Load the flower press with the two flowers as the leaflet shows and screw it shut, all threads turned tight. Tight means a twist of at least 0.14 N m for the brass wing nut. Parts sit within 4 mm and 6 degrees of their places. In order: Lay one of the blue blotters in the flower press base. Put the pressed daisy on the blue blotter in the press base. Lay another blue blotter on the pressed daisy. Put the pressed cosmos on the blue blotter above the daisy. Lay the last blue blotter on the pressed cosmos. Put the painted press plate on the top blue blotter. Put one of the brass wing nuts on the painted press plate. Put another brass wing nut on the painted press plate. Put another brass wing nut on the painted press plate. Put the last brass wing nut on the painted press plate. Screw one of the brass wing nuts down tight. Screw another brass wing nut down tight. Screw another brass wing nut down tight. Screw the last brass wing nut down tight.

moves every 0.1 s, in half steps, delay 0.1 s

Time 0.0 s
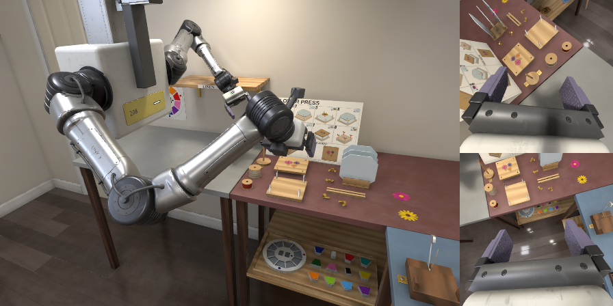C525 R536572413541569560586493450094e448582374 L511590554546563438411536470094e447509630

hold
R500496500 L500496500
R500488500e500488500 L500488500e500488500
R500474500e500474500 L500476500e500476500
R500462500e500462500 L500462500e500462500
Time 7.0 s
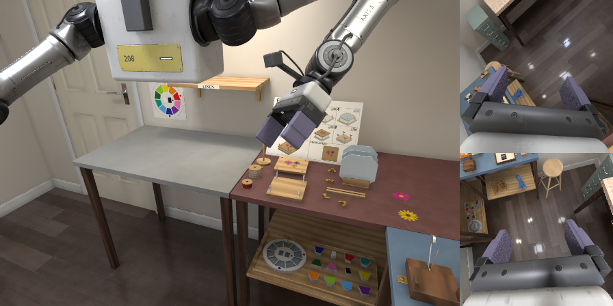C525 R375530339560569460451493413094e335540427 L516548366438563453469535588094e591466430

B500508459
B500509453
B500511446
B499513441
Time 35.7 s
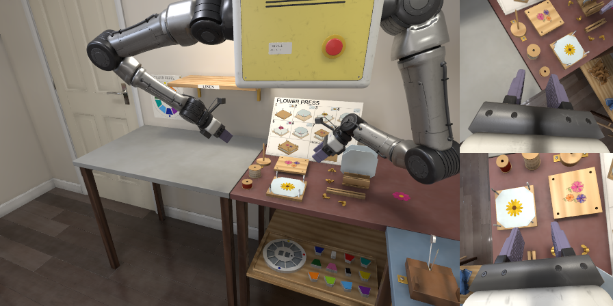C525 R585620501437574525535498594041e629582409 L491600506562571533547500412040e401514488

R624460530503506503500e571478515
R623462528503504503500e567476516
R620464528503504503500e563474517
R613468526503504503500e555476518
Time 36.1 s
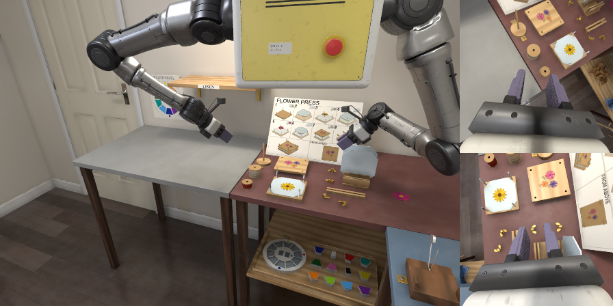C525 R610612508437572528538497592028e643577413 L491600506562571533547500412040e401514488

R592478520503504503500
R566488514501504502500
R533496508
hold
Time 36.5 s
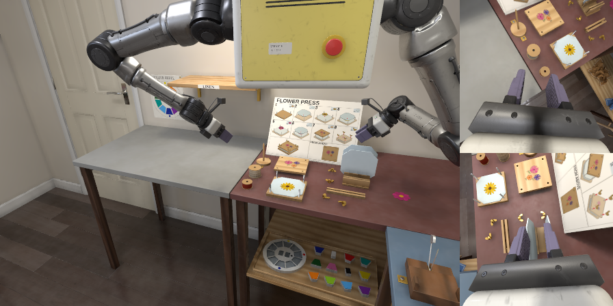C525 R625609511436571531541497591028e650574416 L492600506562571533547500412040e401514488

hold
hold
hold
hold
R490518479500502500500
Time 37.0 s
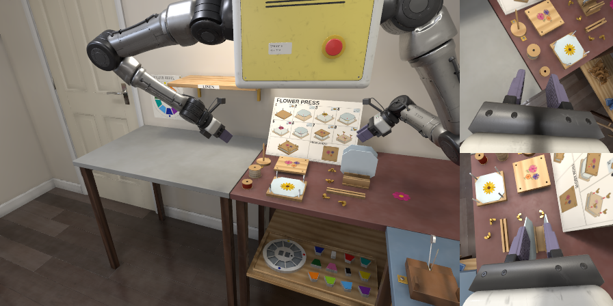C525 R625609512437571531541497591028e650574416 L491600506562571533547500412040e401514488

R483534465
R480546462498502501500
R487544476
R494540490e479508492
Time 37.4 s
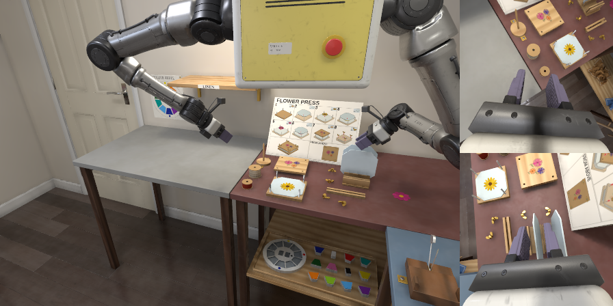C525 R622617505437571531542497591028e647575410 L491600506562571533547500412040e401514488

R499536496
R500522500
hold
hold
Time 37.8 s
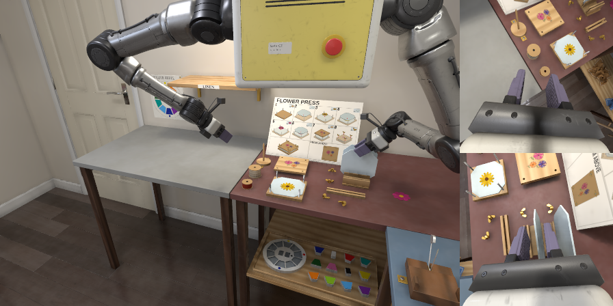C525 R622621505436571531542498591028e644576410 L491600506562571533547500412040e401514488

R500500500500500500472
R500502500
hold
hold
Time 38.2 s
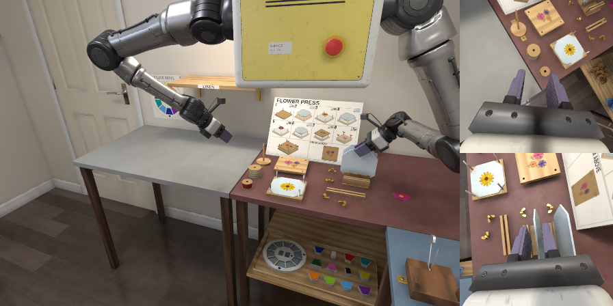C525 R622622505436571531542497591014e644576410 L491600506562571533547500412040e401514488

hold
hold
hold
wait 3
R499472498
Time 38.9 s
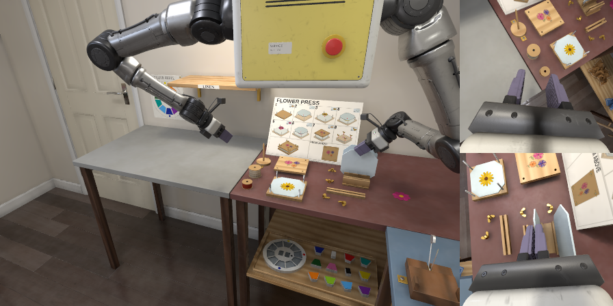C525 R622622505437571531542497591002e644576410 L491600506562571533547500412040e401514488

R496442498498500501500
R476424497491502511500
R446424499480502520500e499504511
R409444499471502528500e477520525
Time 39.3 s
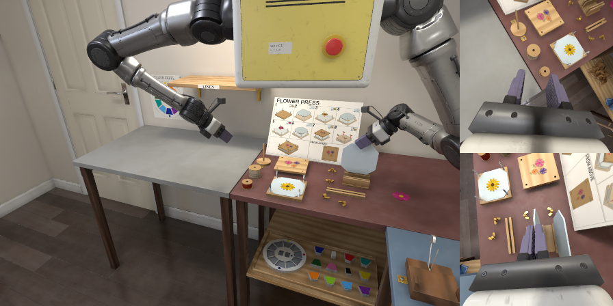C525 R619610504434569529543503590002e646575410 L492600506562571533547500412040e401514488

R384472501468502530500e460530533
R372496500464502532500e447534536
R371508498461498529500e439534540
R372516500459496526500e435532544
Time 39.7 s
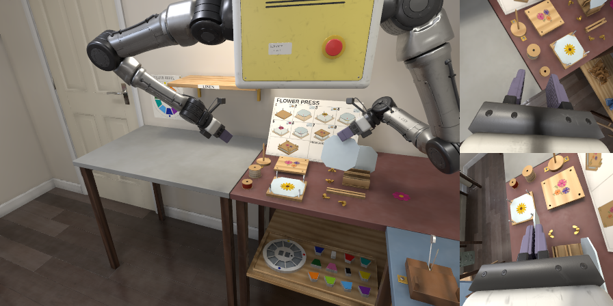C525 R596605503421560514540533585002e636581417 L491600506562571533547500412040e401514488

R374524498459494523500e432528546
R377532499458494518500e431524549
R382538499458492516500e431520552
R392546498458490510500e434516552
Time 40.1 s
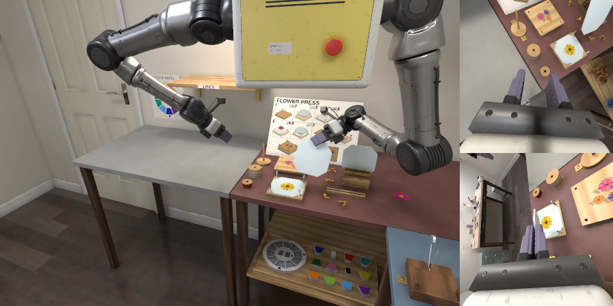C525 R570611503413549493530563572002e622587426 L492600506562571533547500412040e401514488

R407550496461488507500e440512553
R434550497469490504500
R460542497477492501500
R486524499
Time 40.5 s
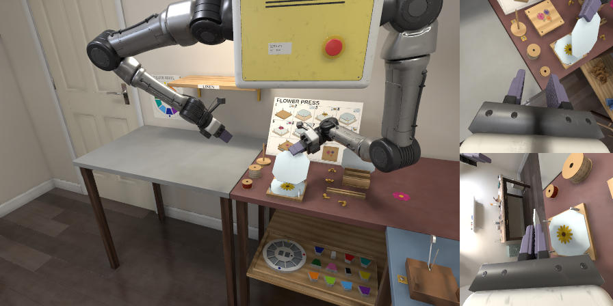C525 R552621502412541475522580555002e612588436 L491600506562571533547500412040e401514488

hold
hold
hold
R501522504490500504500
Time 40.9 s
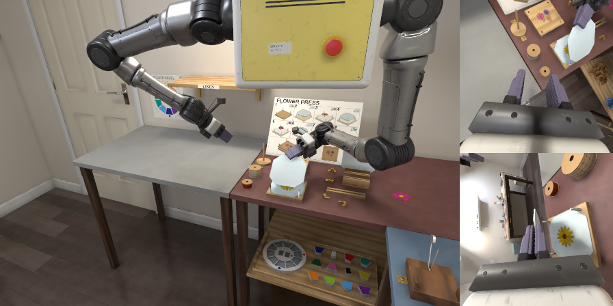C525 R551623501413541473521582553002e612588436 L491600506562571533547500412040e401514488

R501544507480500507500
R504556510477500510500
R502554509478500508500
R504544505484500506500
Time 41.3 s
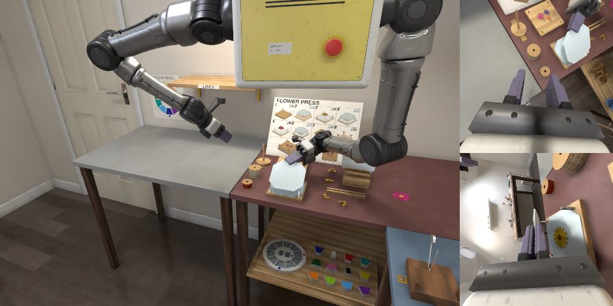C525 R552633503411531468516590541002e609588444 L491600506562571533547500412040e401514488

R500532503493500504530
R500518500
hold
hold
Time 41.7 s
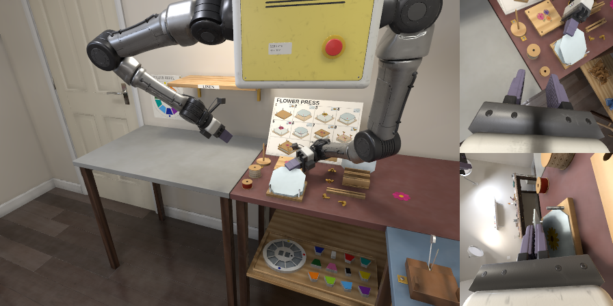C525 R552637503410528467515591538010e608587447 L491600506562571533547500412040e401514488

hold
hold
hold
hold
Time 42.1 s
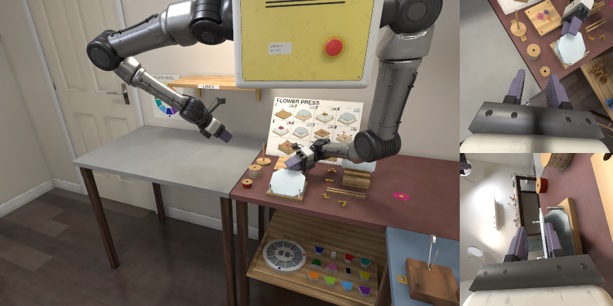C525 R552637503410529467515591538032e608587447 L491600506562571533547500412040e401514488

R501502502502500499500
R503512503510500494500
R504522507521500490500
R505528512526500488500e499500496
R508528515525500489500
